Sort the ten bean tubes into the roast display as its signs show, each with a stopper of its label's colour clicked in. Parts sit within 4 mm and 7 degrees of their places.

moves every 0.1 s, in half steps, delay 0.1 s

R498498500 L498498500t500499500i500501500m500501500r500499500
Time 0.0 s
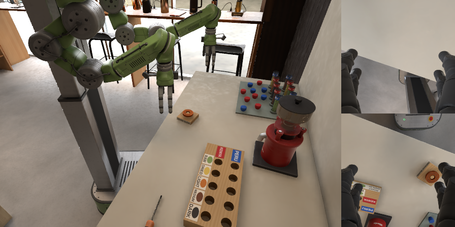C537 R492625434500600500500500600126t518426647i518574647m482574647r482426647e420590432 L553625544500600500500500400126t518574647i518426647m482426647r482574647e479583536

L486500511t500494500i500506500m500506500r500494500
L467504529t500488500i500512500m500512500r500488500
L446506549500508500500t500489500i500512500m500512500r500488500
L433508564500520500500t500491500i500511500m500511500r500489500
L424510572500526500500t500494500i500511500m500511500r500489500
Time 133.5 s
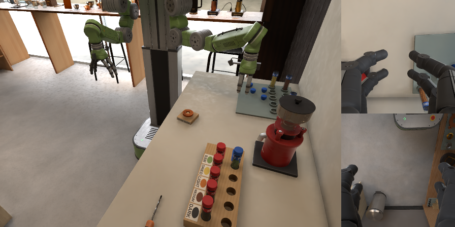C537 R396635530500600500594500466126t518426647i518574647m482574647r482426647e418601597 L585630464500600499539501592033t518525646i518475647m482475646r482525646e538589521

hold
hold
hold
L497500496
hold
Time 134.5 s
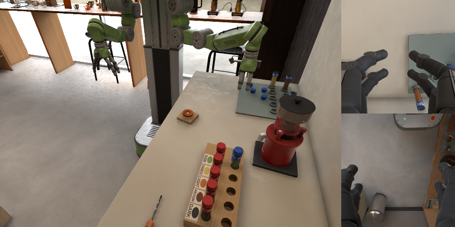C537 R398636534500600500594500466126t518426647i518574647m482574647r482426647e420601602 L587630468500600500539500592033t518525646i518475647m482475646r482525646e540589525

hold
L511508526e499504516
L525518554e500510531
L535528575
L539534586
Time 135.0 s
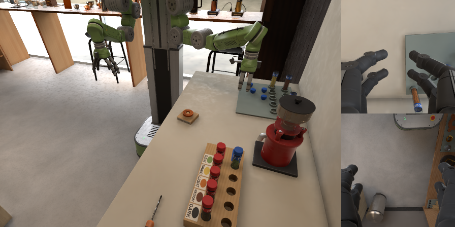C537 R398636533500600500594500466126t518426647i518574647m482574647r482426647e420601602 L589632472500600500539500592033t518525646i518475647m482475646r482525646e540590529

L544538593500498500500
L547540595
L547540595502496500500
L545540595
L545540597502496500500
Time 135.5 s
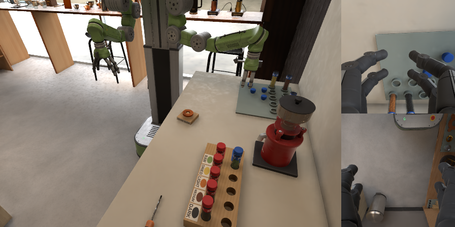C537 R398636534500600500594500466126t518426647i518574647m482574647r482426647e420601602 L601642496500600499538501593033t518525646i518475647m482475646r482525646e540598540

L545540597500496500500
L547538597500496498500
L547538595502496498500
L545540595502496498500e517528527
L545538595e521528526
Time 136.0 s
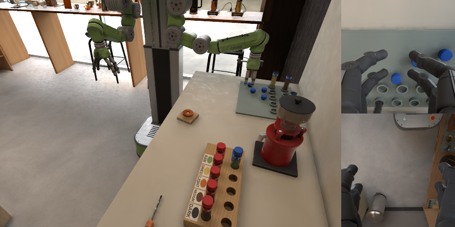C537 R398636534500600500594500466126t518426647i518574647m482574647r482426647e420601602 L613653522500600500535501594033t518525646i518475647m482475646r482525646e543605549

L544538591500496500500
L542532583
L534528571
L525522554502500498500
L512512528
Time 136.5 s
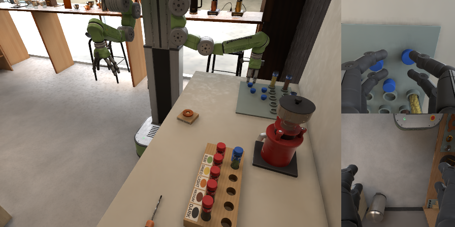C537 R398636534500600500594500466126t518426647i518574647m482574647r482426647e420601602 L625663544499600499532501595033t518525646i518475647m482475646r482525646e550609556

hold
L498498500
hold
L498502500t500498500i500503500m500502500r500498500
L500516500t500495500i500505500m500504500r500496500
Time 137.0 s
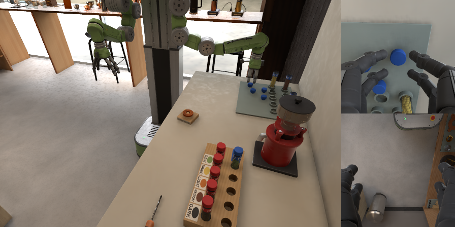C537 R398636534500600500594500466126t518426647i518574647m482574647r482426647e420601602 L627665548500600500532500595033t518525646i518475647m482475646r482525646e551610557

L500530500i500505500m500504500
L498532500t500495500i500505500m500504500r500496500
L498522500t500496500i500505500m500504500r500496500
Lt500496500i500505500m500504500r500496500
L498500500t500496500i500505500m500504500r500496500
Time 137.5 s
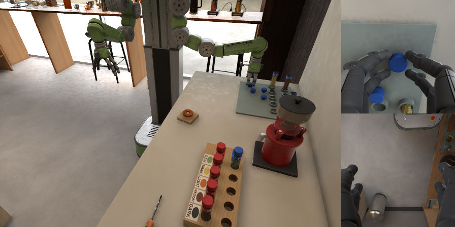C537 R398636534500600500594500466126t518426647i518574647m482574647r482426647e420601602 L627671548500600500532500595020t518518646i518482647m482480646r482520646e550612557

Lt500496500i500505500m500504500r500496500
Lt500496500i500505500m500504500r500496500
Lt500495500i500506499m500504500r500496500
Lt500495500i500506499m500505500r500496500
L498494500t500495500i500501500m500499500r500501500
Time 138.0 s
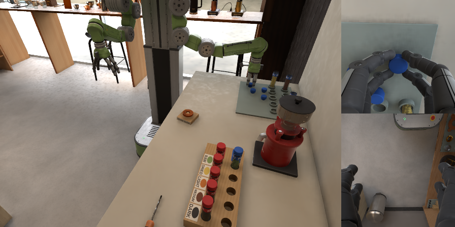C537 R398636534500600500594500466126t518426647i518574647m482574647r482426647e420601602 L627671548500600500532500595008t518512647i518488647m482485647r482515646e550612557

L498472500t500494500m500499500
L502446500t500494500
L520422498t500496498i500506498m500506498r500495499
L540410494t500493495i500514494m500514495r500487496
L558406493t500489493i500520491m500520492r500482493
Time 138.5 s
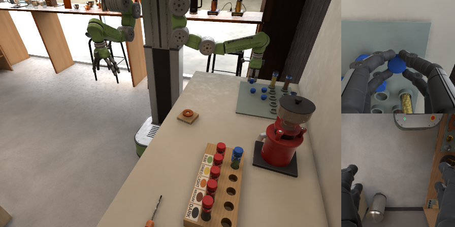C537 R398636534500600500594500466126t518426647i518574647m482574647r482426647e420601602 L627664548500600500532500595004t518508648i518488647m482484647r482516647e552608557

L568412491t500490495i500516493m500517493r500485494
L575422490t500494497i500511495m500513495r500488495
L577434489
L573454490t499494497i500511495m500512495
L570474491t499492497i500513494m500514494r500486494
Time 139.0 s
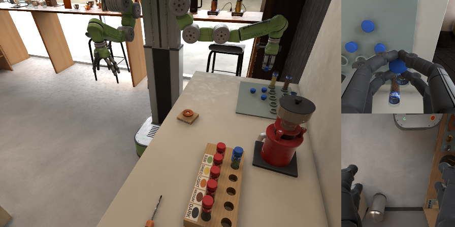C537 R398636534500600500594500466126t518426647i518574647m482574647r482426647e420601602 L647641545499600500532500595000t519506645i518493646m482488646r482513646e572590554

L557500491t499491496i500515493m500516493r500484493
L546516493t499490495i500515492m500517492r500483492
L524516497
L508506498
L498502500t499493496i500513494m500514494r500486494
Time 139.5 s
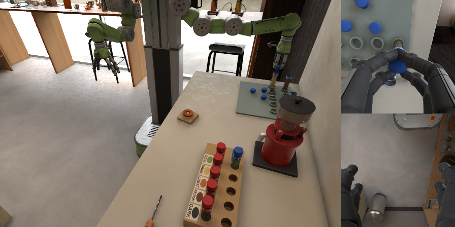C537 R398636534500600500594500466126t518426647i518574647m482574647r482426647e420601602 L661640543499600500532500595000t519505645i518493645m482489646r482512646e585580552

Lt499494498i500510496m500511496r500489496
hold
Li500510495
L498504500t500494497
L498510498
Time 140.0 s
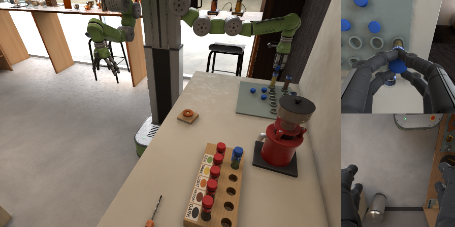C537 R398636534500600500594500466126t518426647i518574647m482574647r482426647e420601602 L661640543500600500532500595000t519506646i518493646m482488646r482512646e584580553

L498514498
L498516500
L496522501
L496530501
L496538501
